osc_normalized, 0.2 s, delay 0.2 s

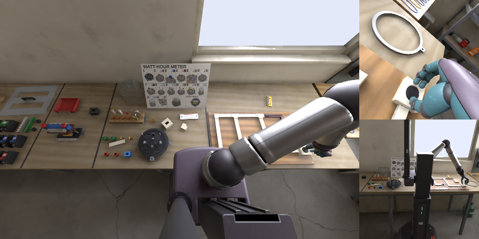R 192 -591 908, 0 0 -100, 0 -100 0, 25, tips 16 28 123, 24 68 125, 6 68 125, -10 40 66, -21 39 60. Base. Head 0 63. Camera 4 151 1658, 45 0 -89, 0 -100 0

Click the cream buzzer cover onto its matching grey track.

[0.003, 0.000, -0.026, 0.000, 0.000, 0.000, 0.36, 0.000, 0.000, 0.000, 0.000, 0.000, 0.000, 0.000, 0.000, 0.000, 0.000, 0.000, 0.000, 0.000, 0.000, 0.000, 0.000, 0.000, 0.000, 0.000, 0.000]
